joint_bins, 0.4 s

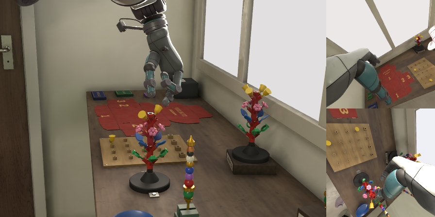R joints 121 29 -123 94 -101 76 -149, 716 -194 210, -30 -62 -72, 80 24 -55, 16, tips 22 32 153, 23 83 155, 9 54 92. L joints 90 52 -37 121 67 -110 51, 611 251 537, 0 0 -100, -100 0 0, 119, tips 22 14 152, 30 -130 154, 6 -130 154. Torso joints 528. Camera 481 -1182 463, 23 93 -27, 97 -24 2

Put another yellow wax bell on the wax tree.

120 122 130 156 94 122 213 35 128 128 128 128 128 128 128 129 129 128 128 128 128 128 128 128 255 128 128 128 128 128 128 128 128 128 128
